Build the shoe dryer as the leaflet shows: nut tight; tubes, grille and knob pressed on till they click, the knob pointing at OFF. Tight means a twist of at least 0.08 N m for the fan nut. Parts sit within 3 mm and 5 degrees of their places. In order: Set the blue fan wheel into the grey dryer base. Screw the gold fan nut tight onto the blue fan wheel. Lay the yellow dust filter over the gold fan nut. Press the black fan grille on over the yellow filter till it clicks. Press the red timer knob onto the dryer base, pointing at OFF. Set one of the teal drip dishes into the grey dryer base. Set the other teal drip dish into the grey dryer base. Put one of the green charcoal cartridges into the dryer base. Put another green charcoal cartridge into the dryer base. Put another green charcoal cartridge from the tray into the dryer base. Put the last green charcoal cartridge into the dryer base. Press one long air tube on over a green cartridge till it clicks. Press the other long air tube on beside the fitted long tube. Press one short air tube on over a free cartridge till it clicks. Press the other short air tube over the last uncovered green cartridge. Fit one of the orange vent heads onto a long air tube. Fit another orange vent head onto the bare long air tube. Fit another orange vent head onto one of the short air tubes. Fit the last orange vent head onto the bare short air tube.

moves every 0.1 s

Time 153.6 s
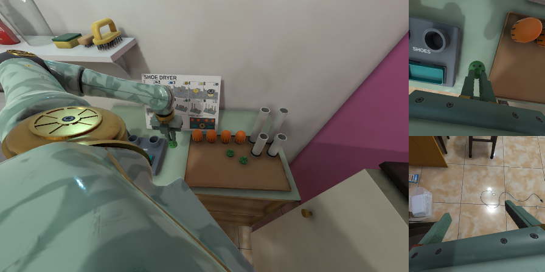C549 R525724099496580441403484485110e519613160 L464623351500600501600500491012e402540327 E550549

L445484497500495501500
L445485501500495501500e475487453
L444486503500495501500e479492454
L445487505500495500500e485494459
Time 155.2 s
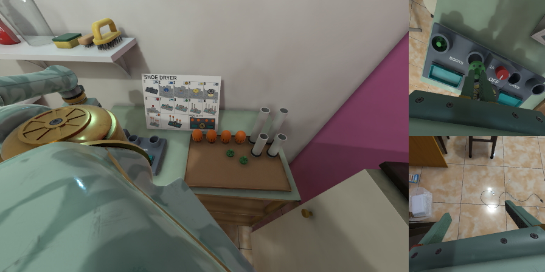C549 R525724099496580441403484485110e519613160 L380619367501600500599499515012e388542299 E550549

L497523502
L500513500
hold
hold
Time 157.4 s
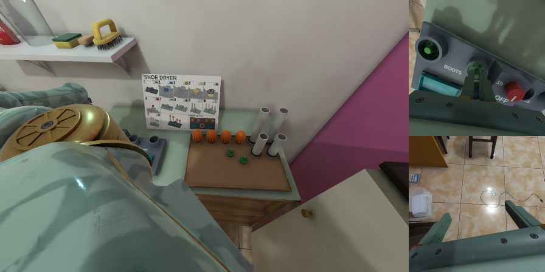C549 R525724099496580441403484485110e519614160 L379633368500600500599500516012e389548302 E550549

L500505500
L500505500
L500505500
L500505500
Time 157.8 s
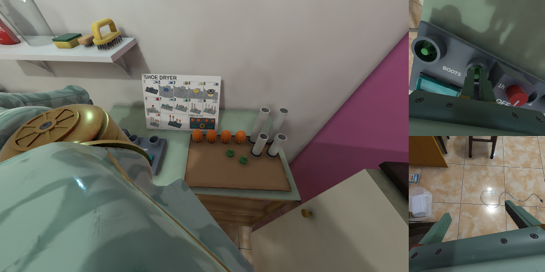C549 R525724099496580441403484485110e519614160 L379635368500600500599500516012e389549303 E550549

L500505500e500506498
L500505500
L500505500
L501505500
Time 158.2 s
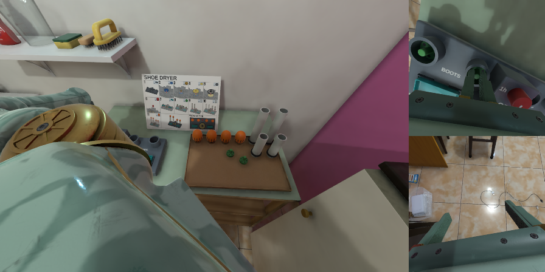C549 R525724099496580441403484485110e520614161 L379637368500600500599500516012e390552303 E550549

L501505500501500500500
hold
L500500500
hold
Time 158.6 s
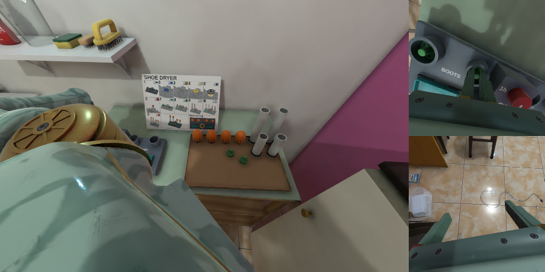C549 R525724099496580441403484485110e520614160 L379637368500600501599500516012e389552302 E550549

hold
hold
hold
hold
L501500500500500500510
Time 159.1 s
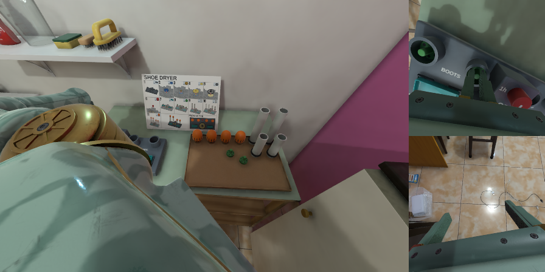C549 R525724099496580441403484485110e520614160 L379637368500600501599500516012e389552302 E550549

L501500500500500500503
L500497500
L500489500
L502478500
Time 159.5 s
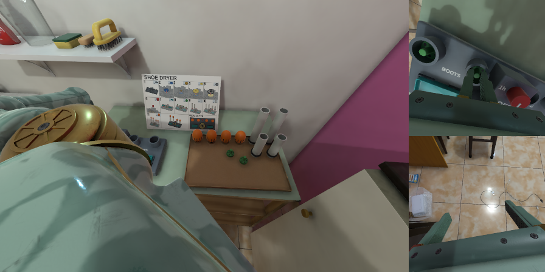C549 R525724099496580441403484485110e520614160 L380636368500600501599500516015e389551302 E550549

L506466499
L516462498499501500500
L533469497499503499500e497483491
L546480495499505499503
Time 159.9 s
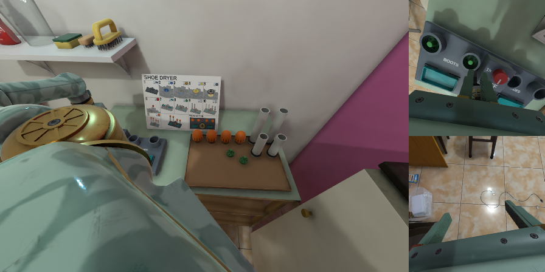C549 R525724099496580441403484485110e520614161 L386622367500600501599500514015e388543299 E550549

L552486495500505500500
L554488495500505500500
L555489495500505499500e503491508
L555490495499505499500e504494511
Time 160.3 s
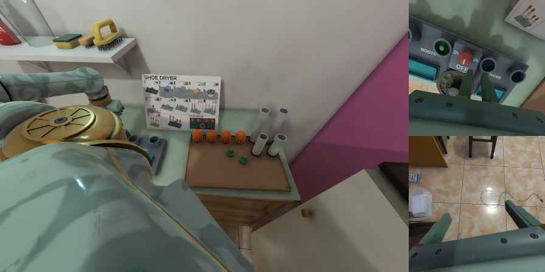C549 R525724099496580441403484485110e520614160 L408617365500600501600500507018e388537300 E550549

L554492495499505499500e505495515
L554493495499505499504e506495518
L555494495500505500500e509497523
L555495495500505500500e511500526
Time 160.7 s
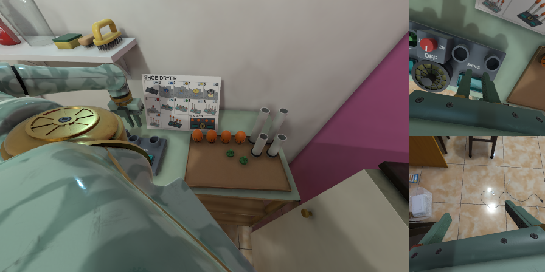C549 R525724099496580441403484485110e520614161 L431613363500600501600500500022e391535307 E550549

L555497495500506499500e513501528
L554499495499506499500e516504532
L554501495499505500500e518507534
L554502495500505500503
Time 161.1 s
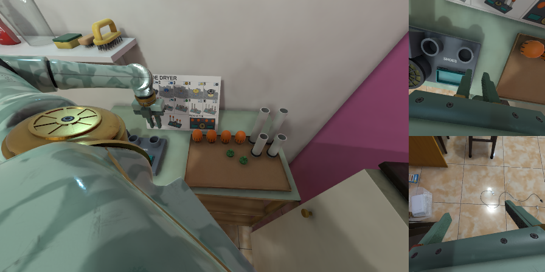C549 R525724099496580441403484485110e520614160 L453613361500600500600500492022e398537321 E550549

L554503495500505499500
L554504495500505499500
L554506495500505499500
L553508495500505500503
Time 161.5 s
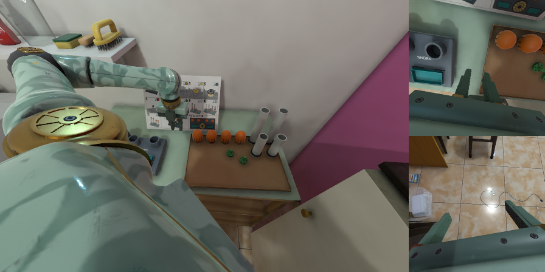C549 R525724099496580441403484485110e520614160 L476615359500600500599500485025e410541336 E550549

L553510495500505500500
L552511496500505500500
L552512495500505499500
L552513495500505499500
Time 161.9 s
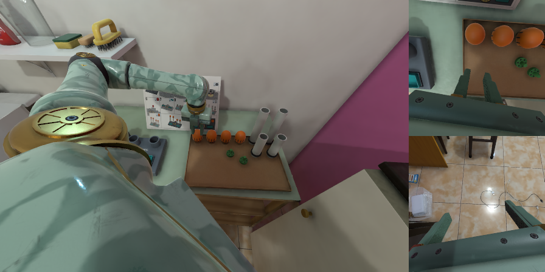C549 R525724099496580441403484485110e520614160 L498619357500600500598500478028e429548348 E550549

L552515495500505499500
L551516495500505500503e550513515
L551516495500505500500
L550516496500505499500
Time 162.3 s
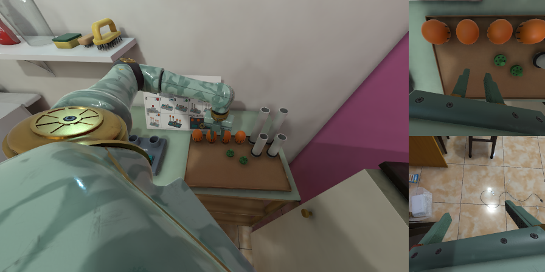C549 R525724099496580441403484485110e519614160 L520626355500600499596500471031e450554354 E550549

L546519496500504499500
L537520497501503499500
L523519498501502499500
L509515499
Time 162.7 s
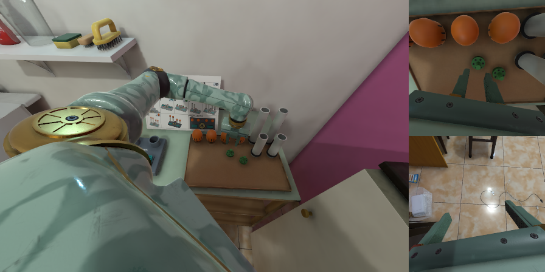C549 R525724099496580441403484485110e519614160 L535634353500600499594500467031e466560354 E550549

L501509500
hold
hold
hold
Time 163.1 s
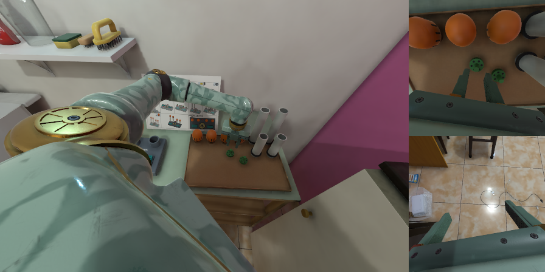C549 R525724099496580441403484485110e519614161 L536636354500600500594499467031e466561354 E550549

L500504500500501500500
L500510499
L500514499
L500516499
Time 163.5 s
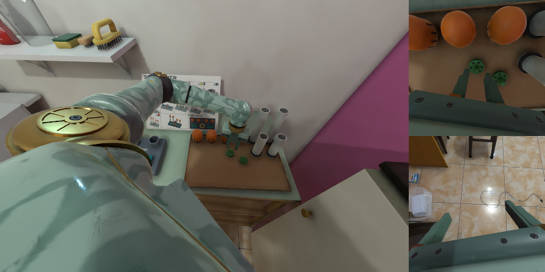C549 R525724099496580441403484485110e519614160 L536640353500600500594500466031e467563353 E550549

L499514499
L499512500
hold
L500502500
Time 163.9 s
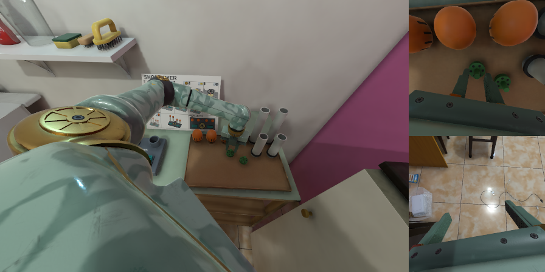C549 R525724099496580441403484485110e519614160 L536644353500600500594500466031e468565352 E550549

hold
L500500499500500500470
hold
hold
hold
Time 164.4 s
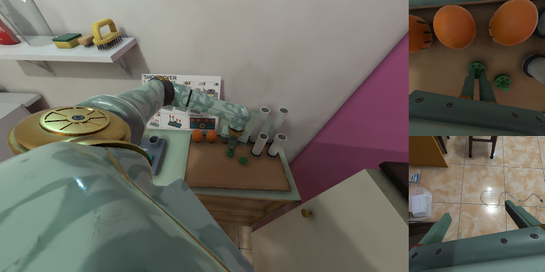C549 R525724099496580441403484485110e519614160 L536645353500600500594500466011e468565352 E550549

hold
hold
L500491500
L496482501
L481478502500498501500
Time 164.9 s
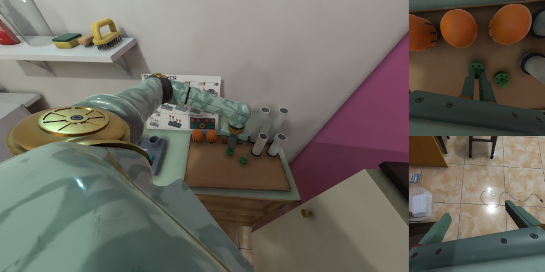C549 R525724099496580441403484485110e519614160 L534640353500600500594500466011e466564353 E550549

L464480503500495501500
L452483505500494500500
L449484505500494500500
L448484505500494500500
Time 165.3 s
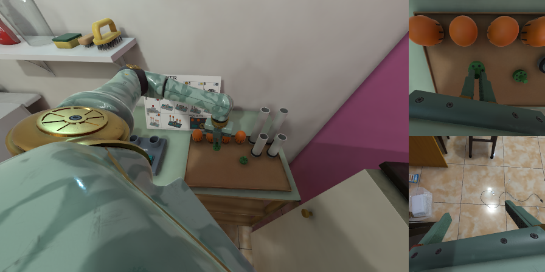C549 R525724099496580441403484485110e519614160 L516633355501600501597500474011e449557353 E550549

L448485505500494501500
L447486505499493501500
L447487505499493501500
L446488505500494500500
